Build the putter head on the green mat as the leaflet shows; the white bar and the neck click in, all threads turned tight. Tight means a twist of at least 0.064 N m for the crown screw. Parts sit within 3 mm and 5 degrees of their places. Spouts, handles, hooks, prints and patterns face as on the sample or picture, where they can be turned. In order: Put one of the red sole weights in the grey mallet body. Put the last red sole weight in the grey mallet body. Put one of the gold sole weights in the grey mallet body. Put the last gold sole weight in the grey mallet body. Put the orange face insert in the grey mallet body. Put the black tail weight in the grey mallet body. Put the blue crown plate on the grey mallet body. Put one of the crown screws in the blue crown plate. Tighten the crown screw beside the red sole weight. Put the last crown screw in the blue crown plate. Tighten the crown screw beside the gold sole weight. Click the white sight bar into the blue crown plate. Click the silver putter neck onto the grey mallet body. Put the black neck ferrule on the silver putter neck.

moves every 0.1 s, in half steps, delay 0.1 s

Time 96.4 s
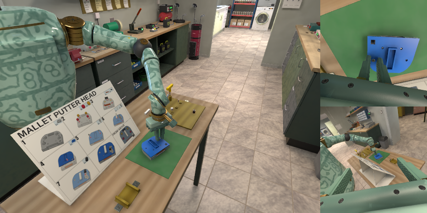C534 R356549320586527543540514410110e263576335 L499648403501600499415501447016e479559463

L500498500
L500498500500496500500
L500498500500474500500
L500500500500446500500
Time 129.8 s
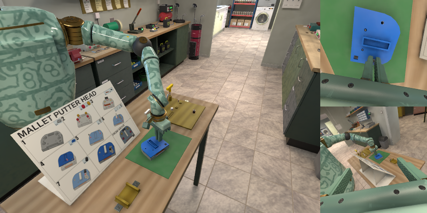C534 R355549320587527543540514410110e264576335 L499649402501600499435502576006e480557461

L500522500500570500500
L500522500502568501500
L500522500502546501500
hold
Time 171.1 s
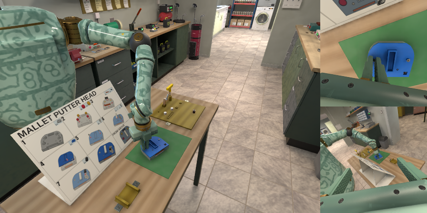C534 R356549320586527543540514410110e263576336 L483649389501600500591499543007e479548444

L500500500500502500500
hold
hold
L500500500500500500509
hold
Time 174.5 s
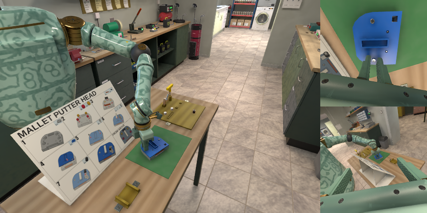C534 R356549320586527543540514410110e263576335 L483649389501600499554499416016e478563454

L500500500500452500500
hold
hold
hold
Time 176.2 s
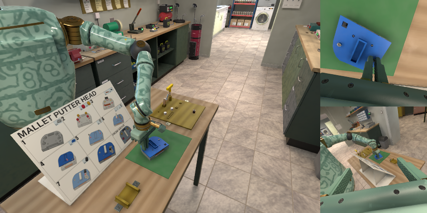C534 R355549320587527543540514410110e263576336 L483649389501600499435500424006e479558451

L500524500502620501500
L500524500502618501500
L500524500500618500500
L500524500500618500500
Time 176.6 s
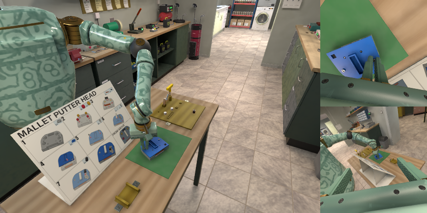C534 R355549321587527543540514410110e263576336 L483649389501600499400501498006e479556449

L499524502502620501500
L499524502502622501500
L499524502502620501500
L499524502500620500500
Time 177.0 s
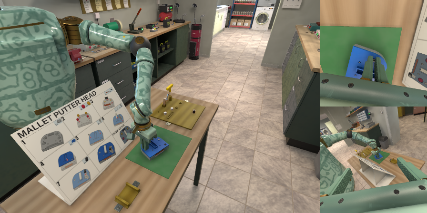C534 R355549320587527543540514410110e263576335 L483649389501600499432501573007e479553447

L499524502500618500500
L500524500502606501500
L502524501502584501500
L502524501502550501500
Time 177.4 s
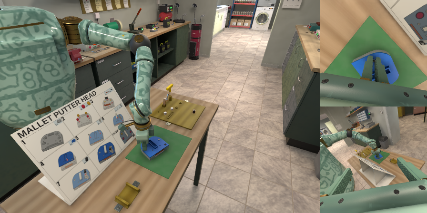C534 R355549321587527543540514410110e263576335 L483649389502600499506501600007e479551446

hold
hold
hold
L500524500500530500500
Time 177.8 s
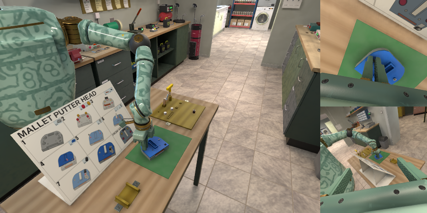C534 R355549321587527543540514410110e263576335 L483649389501600500527500596007e479550445

L500524500500558500500
L500524500500572500500
L500524500502570501500
L500524500502548501500
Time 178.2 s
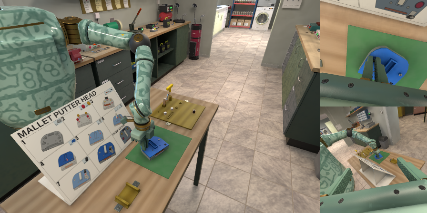C534 R355549321587527543540514410110e263576335 L483649389502600499556500583007e479550444

hold
hold
hold
L500516500
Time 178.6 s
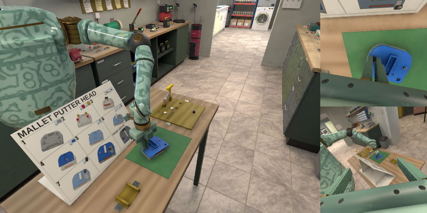C534 R355549321587527543540514410110e263576335 L483650389502600500571499571007e479549444

L500508500499504502511
L500504500e500496497
L500500500500502500500
hold
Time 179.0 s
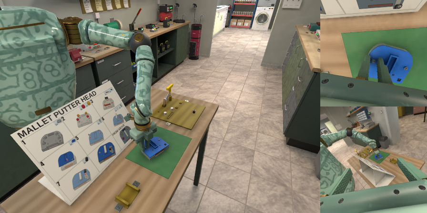C534 R356549320586527543540514410110e263576335 L483650389501600499572500569018e479549444

hold
hold
hold
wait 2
L499486502
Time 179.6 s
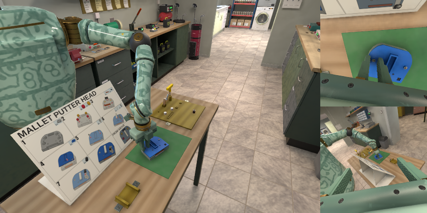C534 R356549320586527543540514410110e263576336 L483649389501600500572499569018e479548443

L501472506500496500509
L508466529500480500500
L513468555500462500500e514488571
L519476575500450500500e512496590
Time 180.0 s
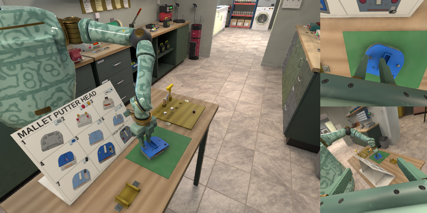C534 R356549320586527543540514410110e263576336 L484644393501600500565499576027e480545447

L523486585500444500500e508496589
L522492587499440502500
L519492585499440502500
L515492587500440500500e489508590
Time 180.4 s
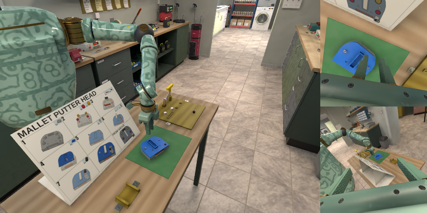C534 R356549320586527543540514410110e264576335 L488641410501600499528501596027e482544466

L511496588500442500500
L505500589500440500500
L500500586500440500500
L493502585502440501500
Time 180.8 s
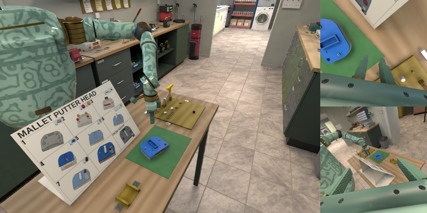C534 R356549320586527543540514410110e263576335 L490640429501600499485502599027e479544485

L487506586502442501500
L482508587500442500500
L477510586500440500500
L475510586500440500500
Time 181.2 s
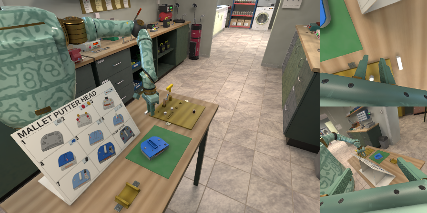C534 R356549320586527543540514410110e263576335 L487642447501600499444502583027e472544501

L473512585500442500500
L474518581500444500500
L477524570502450501500
L486528545502470501500
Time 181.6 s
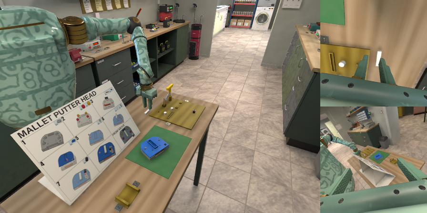C534 R356549320586527543540514410110e263576336 L481645464501600499415502553027e463542514

L495528516500488500500
L500518500
hold
L499500502
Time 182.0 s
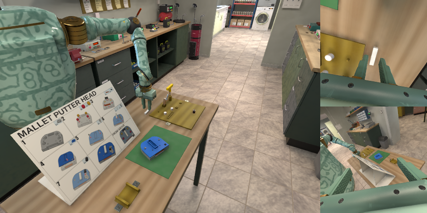C534 R356549320586527543540514410110e263576336 L480650467501600499411501545027e463542514

hold
L500502500
L502512501500502500500
L502520501
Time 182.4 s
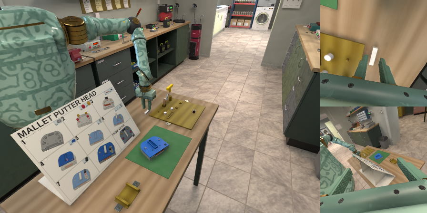C534 R356549320586527543540514410110e263576335 L480650468501600499411501545027e463542514

L500522500
L500518500
L499510502
hold
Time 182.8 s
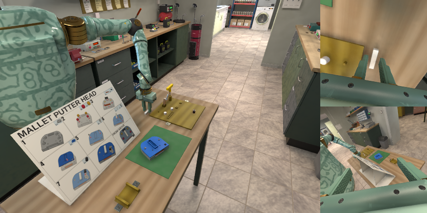C534 R356549320586527543540514410110e263576336 L480655468501600499411501546027e465543511

L500500500
L500500500
L500500500500500500479
hold
hold
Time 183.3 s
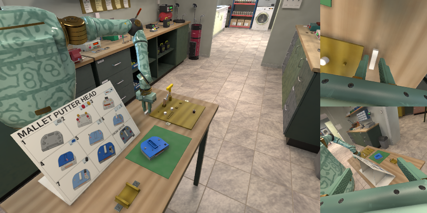C534 R356549320586527543540514410110e263576336 L480655468501600499411501546012e465543511

hold
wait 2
L500486500
L501472496500498500500
L504462475500488500500
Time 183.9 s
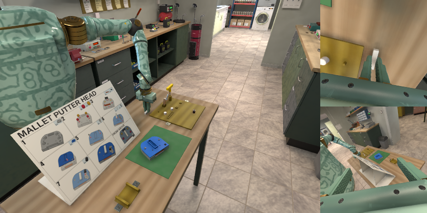C534 R356549320586527543540514410110e263576335 L480653468501600499411501546011e464542512

L506460452501478498500
L509466432503468500500
L511474423503464500500
L512478418501462498500
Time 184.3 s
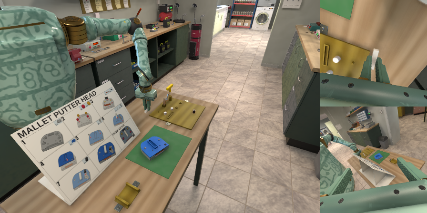C534 R356549320586527543540514410110e263576336 L481646459501600500405501532011e466543510

L512480418501462498500
L512482418501462498500
L512484418502462497500
L512486418502462497500
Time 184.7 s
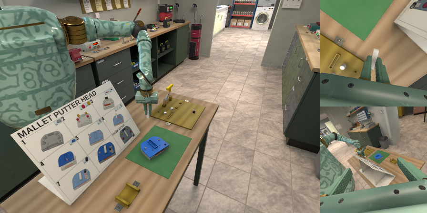C534 R356549320586527543540514410110e263576336 L484642442501600502400501505011e473545499

L512488418500462497500
L510492417500462497500
L509494419501462496500
L511496420502462497500
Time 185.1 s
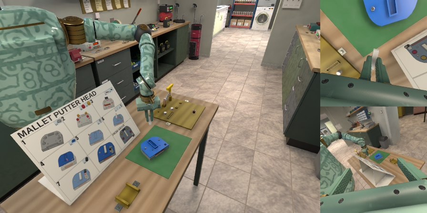C534 R356549320586527543540514410110e263576335 L487639425502600503403503476011e479547484

L511498420501462496500
L511500420501462496500
L511502420501464496500
L509508429500468497500
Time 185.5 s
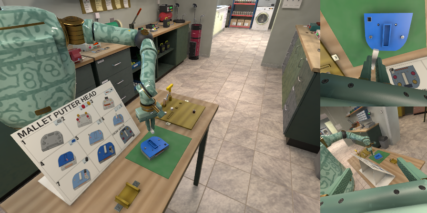C534 R356549320586527543540514410110e263576336 L489639407503600506414506450011e481551468

L508516443500472497500
L505522466500484497500
L500524490
L499516502498500499500
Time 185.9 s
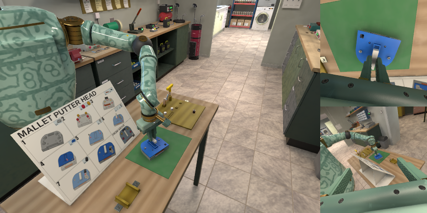C534 R356549320586527543540514410110e263576335 L491643395504600507425507434011e480556455

hold
hold
hold
L500504500
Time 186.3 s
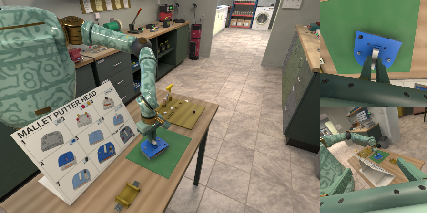C534 R356549320586527543540514410110e263576336 L491644395504600506425507434011e480556455

L499510502499500502500
L499510502
hold
L501500498
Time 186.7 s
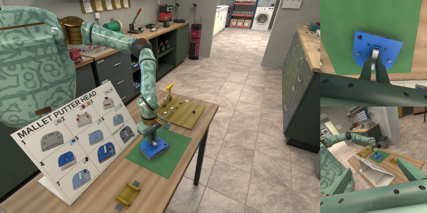C534 R356549320586527543540514410110e263576336 L491646395503600506425506434011e479557455

L500500497
L501500496
L501502496
L498500499494500501500
